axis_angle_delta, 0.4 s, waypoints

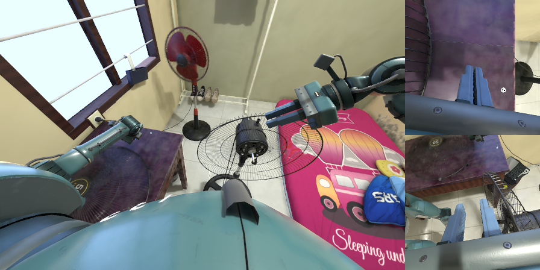R 419 -113 1139, 0 77 -64, 100 0 0, 24. L 516 492 811, 30 45 -84, 95 -23 21, 2. Base. Head 11 49. Camera 106 16 1394, 65 13 -75, 20 -98 0

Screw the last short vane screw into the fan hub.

right position: 0.0 0.0 0.0
left position: 0.4 -2.2 4.4; rotation: -0.86 -0.49 -0.15 31.6; gripper: 0.0
base: 0.0 0.0 0.0
head: 0.0 -0.2
